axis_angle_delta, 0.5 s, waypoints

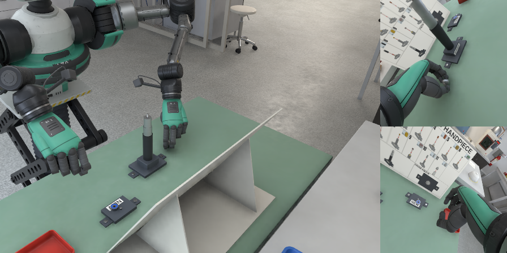R 530 -235 153, 3 7 -100, 100 0 3, 11, tips 17 28 106, 18 66 107, 6 43 75, -9 40 66, -21 39 60. L 474 125 15, 0 -1 -100, -77 63 0, 14, tips 15 -32 125, 24 -63 126, 6 -59 125, -10 -43 56, -22 -42 51. Base. Camera 1066 -528 656, -51 66 -55, 76 64 6

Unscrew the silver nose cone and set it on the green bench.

right position: 0.0 0.0 0.0; gripper: 1.2; thumb: 0.0 0.0 0.0; index: -0.1 0.0 0.0; middle: 0.0 0.0 0.0; ring: 0.0 -0.1 0.0; little: -0.1 0.0 0.0
left position: 0.0 0.0 -0.1; rotation: 0.13 0.11 -0.98 0.3; gripper: 3.4; thumb: 0.0 1.1 0.0; index: 0.0 -1.0 -0.1; middle: 0.0 -1.1 0.0; ring: 0.0 0.2 0.4; little: 0.0 0.1 0.4
base: 0.0 0.0 0.0
